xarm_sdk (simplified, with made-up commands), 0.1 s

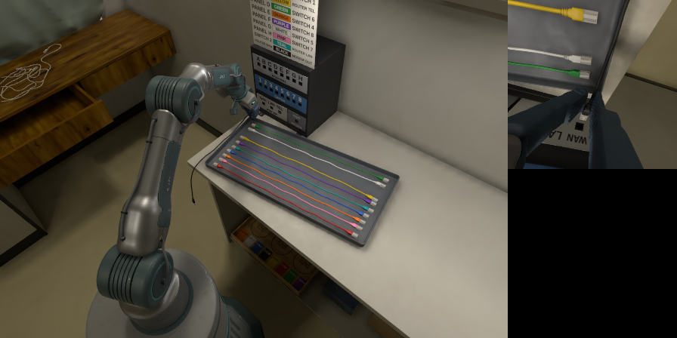R 723 351 810, 37 5 -93, -4 100 4, 10. Base. Camera 61 -424 1681, 40 50 -77, 70 -71 -9
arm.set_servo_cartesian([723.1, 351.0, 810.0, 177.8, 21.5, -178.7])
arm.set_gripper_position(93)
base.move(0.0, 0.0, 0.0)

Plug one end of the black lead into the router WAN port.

arm.set_servo_cartesian([729.9, 351.0, 810.4, 177.8, 21.5, -178.7])
arm.set_gripper_position(0)
base.move(0.2, 0.0, 0.0)
